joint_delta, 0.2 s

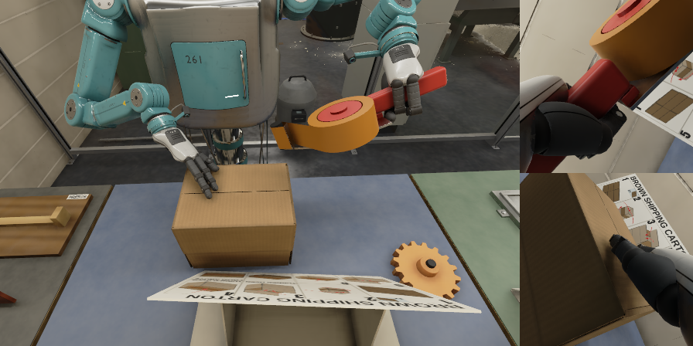R joints 30 29 -54 129 11 -73 24, 409 -44 151, 28 2 -96, 73 64 23, 30, tips 55 104 74, 26 144 97, 4 153 102. L joints 32 103 -32 136 33 -41 54, 453 393 338, 46 24 -85, -88 27 -40, 0, tips 40 -72 97, 19 -31 77, 5 -41 83. Torso joints 380. Base. Camera 839 125 616, -70 0 -71, 2 100 -2

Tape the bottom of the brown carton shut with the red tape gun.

R506495497489511482497485t500500499i501495506m500495505 L482445597504516483404500t496484484i499503491m500501500 B500500500
